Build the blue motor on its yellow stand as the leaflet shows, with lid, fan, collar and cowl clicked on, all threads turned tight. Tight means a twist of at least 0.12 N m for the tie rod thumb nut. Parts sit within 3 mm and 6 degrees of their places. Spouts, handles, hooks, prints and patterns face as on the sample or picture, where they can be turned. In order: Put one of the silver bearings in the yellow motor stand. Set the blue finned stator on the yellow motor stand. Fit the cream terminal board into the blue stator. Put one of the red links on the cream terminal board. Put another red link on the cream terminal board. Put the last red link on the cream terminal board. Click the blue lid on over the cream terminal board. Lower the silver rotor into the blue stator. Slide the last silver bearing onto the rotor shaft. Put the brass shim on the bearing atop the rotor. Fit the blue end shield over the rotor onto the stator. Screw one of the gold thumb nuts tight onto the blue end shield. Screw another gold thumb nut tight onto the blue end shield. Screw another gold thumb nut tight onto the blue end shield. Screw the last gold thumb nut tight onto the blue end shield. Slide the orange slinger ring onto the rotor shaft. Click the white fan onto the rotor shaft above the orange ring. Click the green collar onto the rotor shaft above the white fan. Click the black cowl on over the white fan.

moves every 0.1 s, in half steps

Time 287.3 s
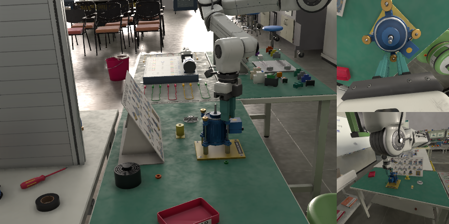C521 R541626553500600500557500582025e536541635

R500498500500390500500e491458484
R502500499500390500500
R498500501499390502500e491458484
R500500500500390500500
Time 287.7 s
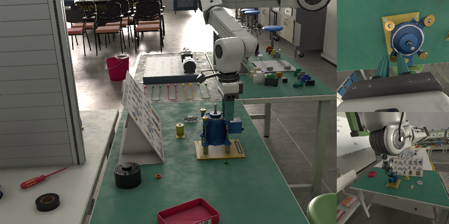C521 R541626554500600500482500598025e535532632

R500500500500390500500
R500500500500390500500
R500498500498414501500
R499498498498456501500
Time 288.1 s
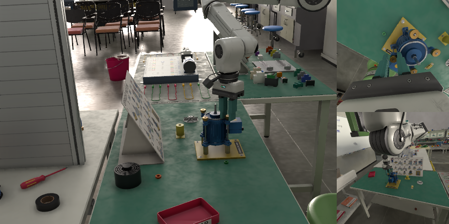C521 R541626553500600500425500566025e534525629

hold
hold
R500500500500500500487
hold
hold
